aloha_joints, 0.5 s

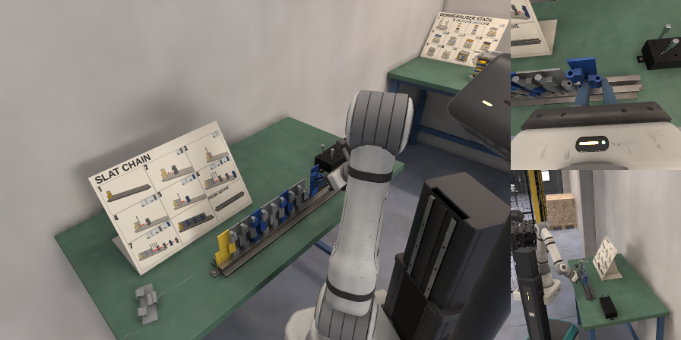R joints 125 9 131 78 45 -126, -70 -449 95, 37 -67 -64, -87 -49 0, 22. Torso joints 382. Base. Camera 298 369 782, -15 -80 -58, -97 23 -6
[2.189, 0.165, 2.289, 1.355, 0.789, -2.207, 0.20, 0.382, 0.000, 0.000, 0.000]

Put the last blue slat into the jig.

[2.170, 0.205, 2.297, 1.415, 0.778, -2.267, 0.00, 0.382, 0.000, 0.000, 0.000]
